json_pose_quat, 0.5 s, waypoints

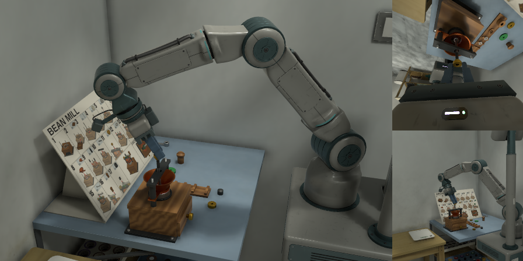R 504 188 218, -41 -23 -88, 50 -87 -1, 21. Camera 169 1090 767, 23 -86 -46, -97 -26 1
{"arm": {"position": [0.504, 0.188, 0.218], "rotation": [0.060, 0.937, 0.253, -0.233], "gripper": 0.021}}

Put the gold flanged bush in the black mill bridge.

{"arm": {"position": [0.502, 0.188, 0.194], "rotation": [0.056, 0.938, 0.253, -0.230], "gripper": 0.000}}
